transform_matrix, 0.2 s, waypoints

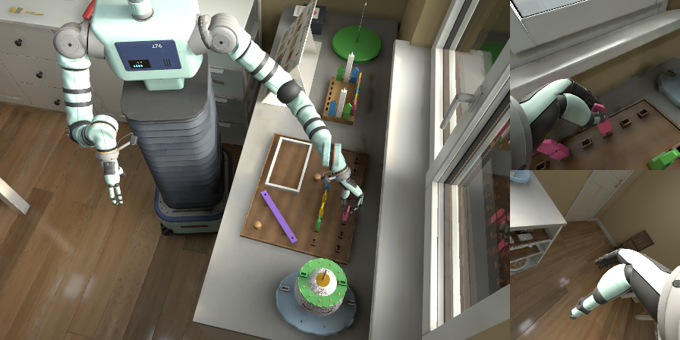R 457 -100 238, 0 0 -100, 100 0 0, 81, tips 13 -10 103, 18 89 104, 3 90 105. L 506 632 114, 47 -16 -87, -32 -95 0, 3, tips 13 -31 104, 18 -46 105, 3 -46 105. Base. Camera 1124 334 1405, -52 -1 -85, 3 100 -3
right matrix: 0.000 1.000 -0.003 0.457 1.000 0.000 -0.002 -0.100 -0.002 -0.003 -1.000 0.238; gripper: 0.081; thumb: 0.013 -0.010 0.103; index: 0.018 0.089 0.104; middle: 0.003 0.090 0.105
left matrix: 0.821 -0.322 0.472 0.506 -0.279 -0.947 -0.160 0.632 0.498 0.000 -0.867 0.114; gripper: 0.003; thumb: 0.013 -0.031 0.104; index: 0.018 -0.046 0.105; middle: 0.003 -0.046 0.105
base: 0.000 0.000 0.000

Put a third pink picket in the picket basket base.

right matrix: 0.000 1.000 -0.001 0.456 1.000 0.000 -0.002 -0.100 -0.002 -0.001 -1.000 0.238
left matrix: 0.805 -0.371 0.464 0.504 -0.325 -0.929 -0.179 0.628 0.497 -0.007 -0.868 0.145; gripper: 0.000; thumb: 0.014 -0.040 0.101; index: 0.017 -0.040 0.103; middle: 0.003 -0.042 0.103
